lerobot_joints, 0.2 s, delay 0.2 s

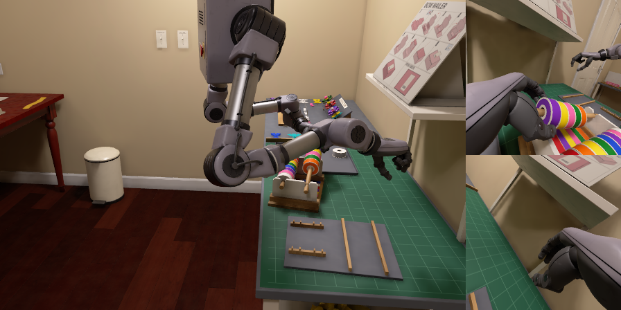R joints -27 27 134 13 -42 6, 410 -310 217, 42 0 -91, 88 25 41, 30, tips 15 24 124, 22 69 125, 5 69 126, -11 40 66, -27 38 59. L joints -14 13 112 81 -72 -20, 334 94 133, -28 -78 -57, -84 48 -25, 52, tips 14 -13 124, 23 -80 125, 5 -80 125, -12 -43 55, -28 -40 51. Torso joints 521. Base. Camera -200 -1217 670, 16 91 -38, 99 -17 0
{"right_j1.pos": -27.1, "right_j2.pos": 27.3, "right_j3.pos": 134.1, "right_j4.pos": 12.9, "right_j5.pos": -42.3, "right_j6.pos": 6.2, "right_grip.pos": 31, "right_thumb_x.pos": 14.7, "right_thumb_y.pos": 24.5, "right_thumb_z.pos": 124.0, "right_index_x.pos": 22.5, "right_index_y.pos": 69.3, "right_index_z.pos": 125.4, "right_middle_x.pos": 5.0, "right_middle_y.pos": 68.9, "right_middle_z.pos": 125.7, "right_ring_x.pos": -11.3, "right_ring_y.pos": 40.2, "right_ring_z.pos": 65.6, "right_little_x.pos": -27.1, "right_little_y.pos": 37.7, "right_little_z.pos": 59.3, "left_j1.pos": -14.1, "left_j2.pos": 12.9, "left_j3.pos": 112.3, "left_j4.pos": 81.1, "left_j5.pos": -71.5, "left_j6.pos": -20.1, "left_grip.pos": 54, "left_thumb_x.pos": 14.4, "left_thumb_y.pos": -13.2, "left_thumb_z.pos": 124.3, "left_index_x.pos": 23.5, "left_index_y.pos": -80.1, "left_index_z.pos": 125.4, "left_middle_x.pos": 5.0, "left_middle_y.pos": -80.4, "left_middle_z.pos": 125.4, "left_ring_x.pos": -11.8, "left_ring_y.pos": -42.6, "left_ring_z.pos": 55.3, "left_little_x.pos": -27.7, "left_little_y.pos": -40.1, "left_little_z.pos": 50.9, "t1.pos": 521.4, "forward.pos": 0.0, "left.pos": 0.0, "turn_left.pos": 0.0}

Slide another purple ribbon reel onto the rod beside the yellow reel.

{"right_j1.pos": -27.1, "right_j2.pos": 27.4, "right_j3.pos": 134.1, "right_j4.pos": 12.9, "right_j5.pos": -42.3, "right_j6.pos": 6.3, "right_grip.pos": 31, "right_thumb_x.pos": 14.8, "right_thumb_y.pos": 24.1, "right_thumb_z.pos": 124.8, "right_index_x.pos": 22.9, "right_index_y.pos": 68.9, "right_index_z.pos": 125.4, "right_middle_x.pos": 5.0, "right_middle_y.pos": 68.9, "right_middle_z.pos": 125.6, "right_ring_x.pos": -11.5, "right_ring_y.pos": 40.3, "right_ring_z.pos": 65.0, "right_little_x.pos": -27.3, "right_little_y.pos": 37.7, "right_little_z.pos": 59.4, "left_j1.pos": -14.0, "left_j2.pos": 12.6, "left_j3.pos": 111.7, "left_j4.pos": 81.3, "left_j5.pos": -71.5, "left_j6.pos": -20.6, "left_grip.pos": 40, "left_thumb_x.pos": 14.4, "left_thumb_y.pos": -14.6, "left_thumb_z.pos": 124.3, "left_index_x.pos": 23.5, "left_index_y.pos": -79.6, "left_index_z.pos": 125.4, "left_middle_x.pos": 5.0, "left_middle_y.pos": -79.9, "left_middle_z.pos": 125.4, "left_ring_x.pos": -11.6, "left_ring_y.pos": -42.3, "left_ring_z.pos": 55.6, "left_little_x.pos": -27.5, "left_little_y.pos": -40.2, "left_little_z.pos": 50.8, "t1.pos": 521.4, "forward.pos": 0.0, "left.pos": -0.1, "turn_left.pos": 0.0}
